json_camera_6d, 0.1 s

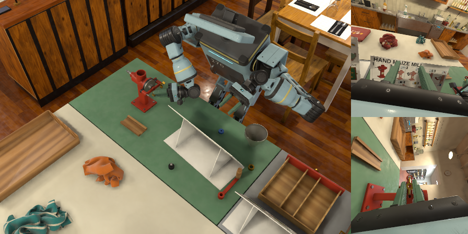R -107 -126 1816, -99 7 9, -12 -54 -83, 16. L 231 -40 1523, -74 67 -5, -60 -62 51, 49. Base. Camera 1501, 0 -65 -76
{"right": {"position": [-0.107, -0.126, 1.816], "rotation": [0.009, 0.840, -0.543, -0.118, -0.539, -0.834], "gripper": 0.016}, "left": {"position": [0.231, -0.040, 1.523], "rotation": [-0.309, -0.403, -0.861, -0.602, -0.619, 0.505], "gripper": 0.049}, "base": [0.000, 0.000, 0.000]}

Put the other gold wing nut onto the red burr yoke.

{"right": {"position": [-0.110, -0.123, 1.815], "rotation": [0.009, 0.839, -0.544, -0.114, -0.539, -0.834], "gripper": 0.001}, "left": {"position": [0.230, -0.040, 1.523], "rotation": [-0.309, -0.403, -0.861, -0.602, -0.619, 0.505], "gripper": 0.049}, "base": [0.000, 0.000, 0.000]}
